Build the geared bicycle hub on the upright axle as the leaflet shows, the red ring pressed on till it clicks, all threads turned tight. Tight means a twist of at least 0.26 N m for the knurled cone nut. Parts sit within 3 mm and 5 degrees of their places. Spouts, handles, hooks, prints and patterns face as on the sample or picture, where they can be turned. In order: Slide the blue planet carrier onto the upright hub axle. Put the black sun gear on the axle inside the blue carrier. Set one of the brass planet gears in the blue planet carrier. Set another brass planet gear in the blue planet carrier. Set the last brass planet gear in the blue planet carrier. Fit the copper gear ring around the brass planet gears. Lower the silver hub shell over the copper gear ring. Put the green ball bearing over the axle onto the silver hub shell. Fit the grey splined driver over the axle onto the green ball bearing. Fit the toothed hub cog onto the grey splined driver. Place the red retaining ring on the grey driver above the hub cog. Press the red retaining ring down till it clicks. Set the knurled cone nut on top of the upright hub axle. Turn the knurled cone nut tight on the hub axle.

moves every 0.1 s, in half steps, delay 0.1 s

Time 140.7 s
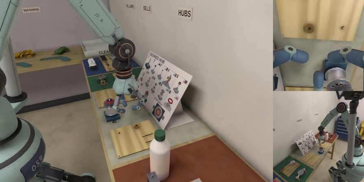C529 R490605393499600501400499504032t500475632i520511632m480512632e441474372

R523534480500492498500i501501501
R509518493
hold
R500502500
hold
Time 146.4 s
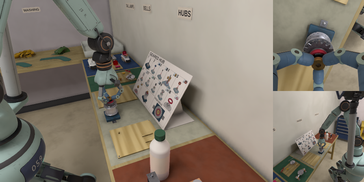C529 R464598414499600501402499519016t500484631i514507632m487508632e427466376

R502500500500620500500
R500500500500620500500m506495495
R500500500498620500500
R502500500498618500500
R500500500500618500500
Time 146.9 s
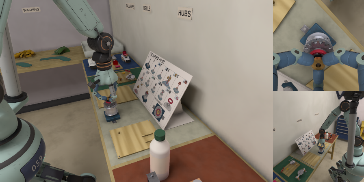C529 R465598414500600500464500593016t500483631i514507632m487507631e427466376

R500500500500618500500
R500500500500620502500
R500500500500618500500
R500500500500618500500
R500498500500620500500
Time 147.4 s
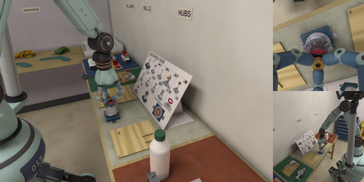C529 R465598413500600500568500573016t500483632i514507632m486507631e427466376

R500498500500620500500
R500498500500618500500
R500498500500618500500
R498498500500618500500
R498498500500618500500
